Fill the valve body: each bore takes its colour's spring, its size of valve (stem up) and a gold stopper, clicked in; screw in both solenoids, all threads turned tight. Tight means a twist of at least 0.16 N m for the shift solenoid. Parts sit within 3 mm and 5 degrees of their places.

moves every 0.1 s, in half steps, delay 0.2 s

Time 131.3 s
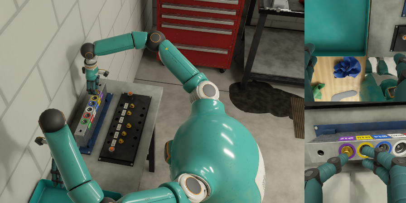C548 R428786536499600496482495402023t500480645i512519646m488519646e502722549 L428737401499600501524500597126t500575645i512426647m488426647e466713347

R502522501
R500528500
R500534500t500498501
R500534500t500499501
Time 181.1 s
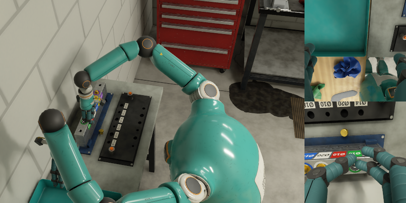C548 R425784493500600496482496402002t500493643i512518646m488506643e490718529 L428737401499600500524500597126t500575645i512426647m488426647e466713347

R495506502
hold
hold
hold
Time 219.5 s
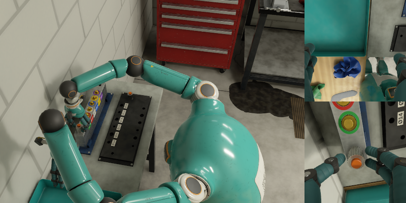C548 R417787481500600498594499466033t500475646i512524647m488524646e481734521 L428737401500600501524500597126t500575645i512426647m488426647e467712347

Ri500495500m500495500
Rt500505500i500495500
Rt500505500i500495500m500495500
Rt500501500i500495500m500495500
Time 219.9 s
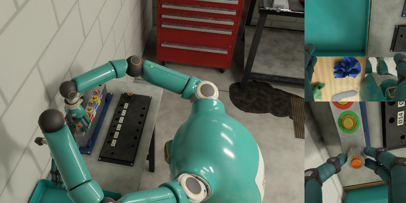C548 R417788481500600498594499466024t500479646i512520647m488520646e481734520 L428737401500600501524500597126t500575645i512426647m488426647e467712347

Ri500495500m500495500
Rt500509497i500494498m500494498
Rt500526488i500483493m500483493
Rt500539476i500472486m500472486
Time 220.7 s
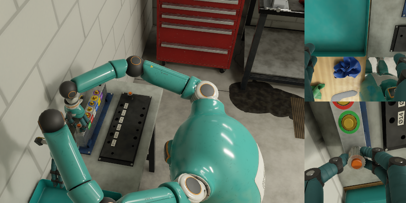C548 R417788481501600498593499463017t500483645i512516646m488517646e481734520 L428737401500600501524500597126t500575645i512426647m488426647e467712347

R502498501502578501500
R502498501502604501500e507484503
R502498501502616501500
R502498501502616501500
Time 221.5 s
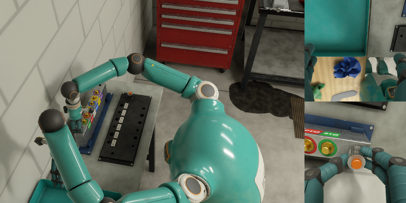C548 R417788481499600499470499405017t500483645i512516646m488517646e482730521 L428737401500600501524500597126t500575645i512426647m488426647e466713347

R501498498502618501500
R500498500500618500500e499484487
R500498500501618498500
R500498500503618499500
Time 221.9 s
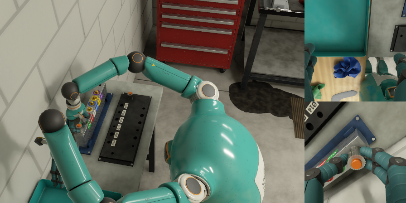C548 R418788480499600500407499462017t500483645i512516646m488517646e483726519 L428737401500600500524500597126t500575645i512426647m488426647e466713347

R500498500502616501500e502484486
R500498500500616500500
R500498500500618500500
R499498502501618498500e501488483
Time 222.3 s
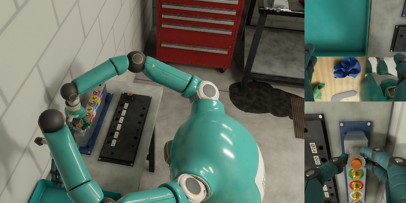C548 R417788480499600501407499536017t500483645i512516646m488517646e483723516 L428736401499600501524500597126t500575645i512426647m488426647e467713347

R499498502501618498500
R499498502500618500500
R499498502500618500500e501488487
R499498502500618500500 Le497504501
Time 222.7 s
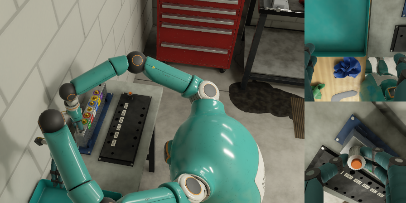C548 R417788480501600501479499598017t500483645i512515646m488517646e483721513 L428737401500600501524500597126t500575645i512426647m488426647e467712347

R501498503500618500500
R501498503500610500500t500540474e505486489
R501496503501570498500
hold
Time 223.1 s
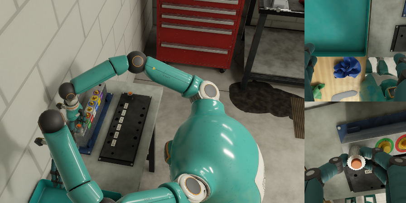C548 R416788480501600500550499587016t500483645i512514646m488518646e484719510 L428737401500600501524500597126t500575645i512426647m488426647e466713347

R505498498500506500500i500473485m500465481
hold
hold
Rt500532482i500479489m500473487
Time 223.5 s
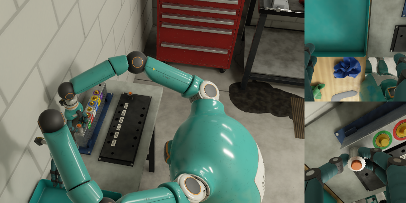C548 R416788481501600500559499580016t500482645i512513645m488519646e484718509 L428737401500600501524500597126t500575645i512426647m488426647e466713347

Rt500512496i500493497m500490497
Rt500499500i500501500m500501500
Rt500498500i500502500m500501500
Rt500497500i500504500m500502500
Rt500497500i500504500m500504500
Rt500494500i500510500m500506500
R501496498t500493500i500511500
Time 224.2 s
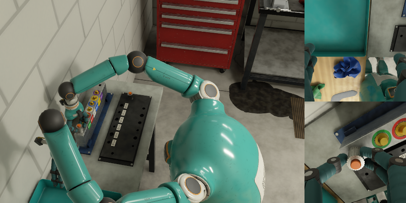C548 R417788480501600500560499580024t500478645i512517646m488521647e484718510 L428737401499600501524500597126t500575645i512426647m488426647e466713347

R500476500t500496500i500508501
R501454503500494500500t500499500i500503501
R510434516500460500500
R525426533498424499500i500499500e524466530
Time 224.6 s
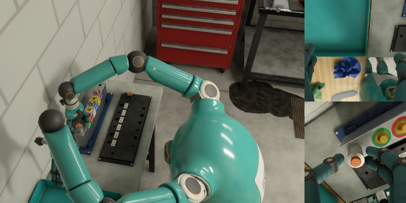C548 R417783480501600500559499581037t500472645i512527647m488526647e484716509 L428737401500600501524500597126t500575645i512426647m488426647e466713347

R540442558498406499500
R553468577501404498500
R561490584501404498500
R562502587498402499500e557492596
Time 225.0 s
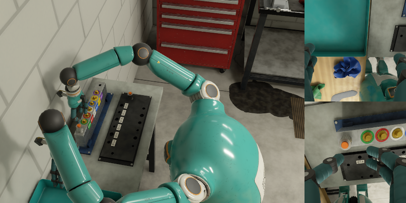C548 R423771489501600501509499600037t500472645i512526647m488526647e492710522 L428737401500600501524499597126t500575645i512426647m488426647e466713347

R562514587498402499500
R562518585499404497500
R561524584499404497500
R559526584501404498500e563522575
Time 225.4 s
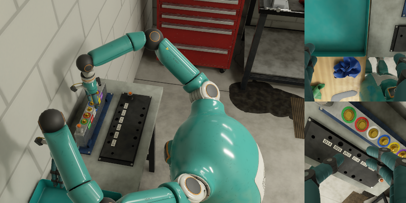C548 R437772508500600501440499580037t500473645i512526647m488526647e505711543 L428737401500600501524500597126t500575645i512426647m488426647e466713347

R560530582501404498500e565526569
R558534581499404497500e568530564
R558540581499404497500e568532557
R556542580498404499500e569534551
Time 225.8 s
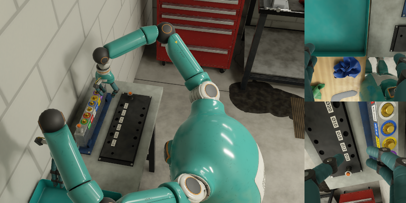C548 R450778526500600502402499521037t500473645i512526647m488526647e519717558 L428737401499600501524499597126t500575645i512426647m488426647e466713347

R555546578498404499500e569536547
R554554575499404497500e562534537
R547560565499404497500
R542570557499402497500
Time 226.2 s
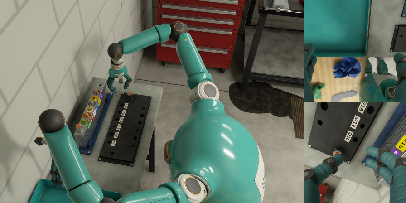C548 R463790545499600501417500445037t500473645i512526647m488526647e534724568 L428736401499600501524500597126t500575645i512426647m488426647e466713347

R527562538500402500500
R513550519500410500500
R505530504498444499500
R500510500
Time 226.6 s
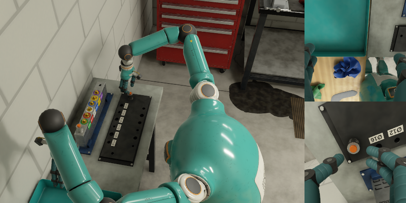C548 R469802554500600500465500406037t500473645i512526647m488526647e541730572 L428737401499600501524500597126t500575645i512426647m488426647e466713347

R498500499500496500500
hold
R500500500
R500502500
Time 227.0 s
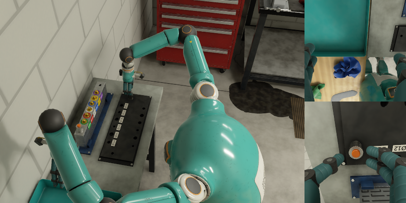C548 R469804554500600500482500402037t500473645i512526647m488526647e541731572 L428737401499600501524500597126t500575645i512426647m488426647e466713347

R500514500
R500528500
R500536500
R502534501e492502499
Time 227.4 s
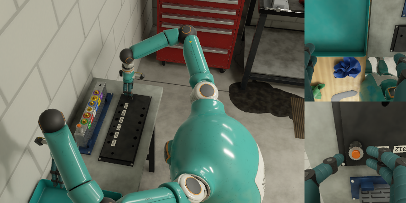C548 R469807554500600500482500402037t500473645i512526647m488526647e540731572 L428737401499600501524500597126t500575645i512426647m488426647e466713347

R500520500
hold
hold
hold
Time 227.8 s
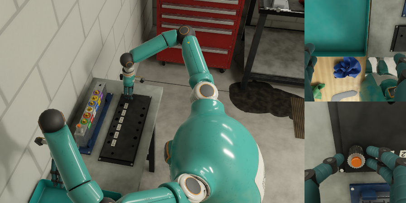C548 R469812554500600500482500402037t500473645i512526647m488526647e539732572 L428737401499600501524500597126t500575645i512426647m488426647e466713347

Rt500504500i500496500m500496500
Rt500505500i500495500m500495500
Rt500505500i500495500m500495500
Rt500505500i500495500m500495500
Rt500505500i500495500m500495500
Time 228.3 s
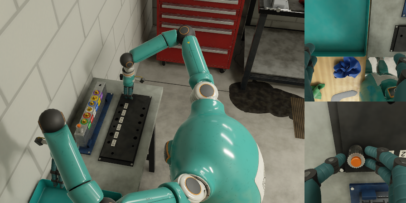C548 R469812554500600500482500402027t500478645i512522647m488521647e539732572 L428737401499600501524500597126t500575645i512426647m488426647e466713347

Rt500505500i500495500m500495500
Rt500499500i500495500m500498500
Rt500504499i500497499m500497499
Rt500510496i500494497m500493497
Rt500516494i500490496m500489496
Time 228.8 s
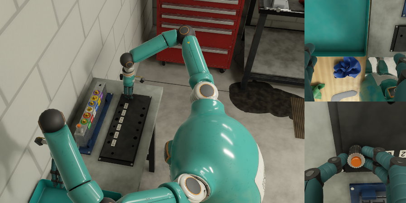C548 R469812554500600500482500402022t500479646i512518647m488518647e539732572 L428737401499600501524500597126t500575645i512426647m488426647e466713347

R500496500t500516494i500489496m500489496
R500478500m500489496
R496456500
R471436500m500488496
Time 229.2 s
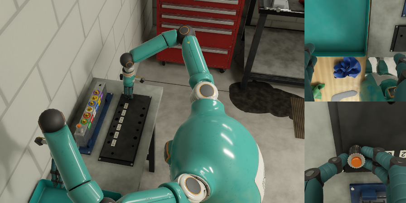C548 R470811554500600500482500402019t500482645i512517646m488518646e539731572 L428737401500600501524500597126t500575645i512426647m488426647e466713347

R447424500
R428424498
R419430499e433476469
R417436500e422478463
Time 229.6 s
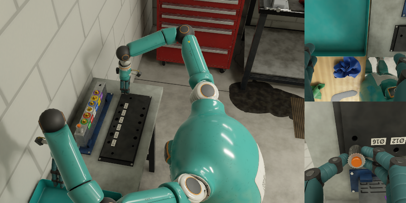C548 R462797554500600500482500402019t500482645i512517646m488518646e533728569 L428737401499600501524500597126t500575645i512426647m488426647e466713347

R414440501e422484458
R410450499e417492451
R412460500e416498447
R436486502e438504459
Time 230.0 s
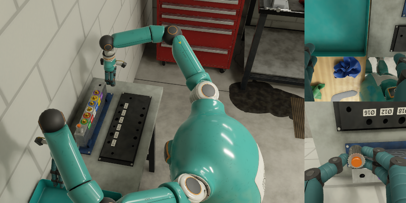C548 R444784554500600500482500402019t500482645i512517646m488518646e516724560 L428737401499600500524500597126t500575645i512426647m488426647e466713347

R464510501
R486516502
hold
R500500500
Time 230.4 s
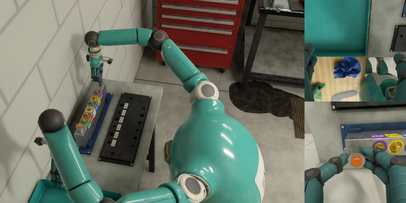C548 R432782554500600500482500402019t500482645i512517646m488518646e506726554 L428737401499600501524500597126t500575645i512426647m488426647e466713347

hold
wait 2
R499506502499500502500
R501510503498500504500
R502514501
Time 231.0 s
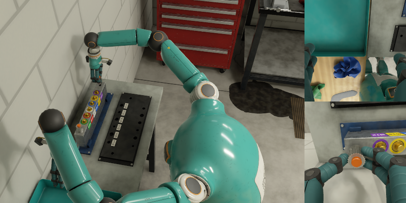C548 R431783554499600500482500402019t500482645i512517646m488518646e507726554 L428737401499600501524500597126t500575645i512426647m488426647e466713347

R502512501
R500512500
R500508500500502500500
R500504500500512500500
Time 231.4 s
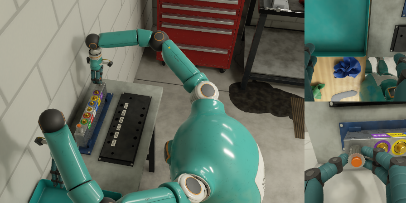C548 R432786555498600499482499402019t500482645i512517646m488518646e507727556 L428737401499600501524500597126t500575645i512426647m488426647e466713347

R500502500500524500500
R500502500500542500500
R500502500500562500500
R501502498500586500500e500490496
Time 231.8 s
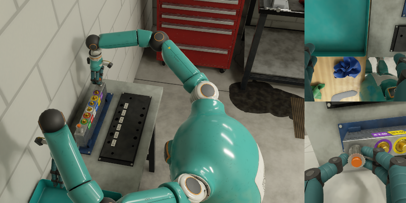C548 R432786554498600499469499405019t500482645i512517646m488518646e507727556 L428737401499600501524500597126t500575645i512426647m488426647e466713347

R501502498500606500500
R501502498502616501500e500484491
R501502498503618499500
R501502498501616498500
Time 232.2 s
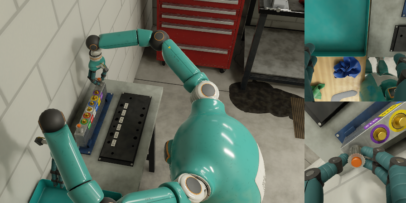C548 R432786554498600501411498455019t500482645i512517646m488518646e508725555 L428737401500600500524500597126t500575645i512426647m488426647e466713347

R500502500500618500500e495490491
R500502500500618500500
R498502499502616501500e492488488
R498502499502616501500
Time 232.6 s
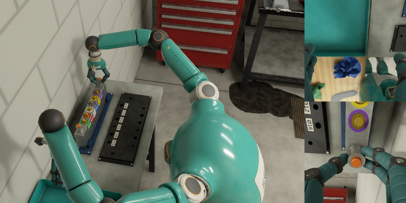C548 R432786554500600501408499539019t500482645i512517646m488518646e506723553 L428737401500600501524500597126t500575645i512426647m488426647e466713347

R498502499500618500500
R497502501500618500500e494492489
R499502502502618501500
R499502502502618501500
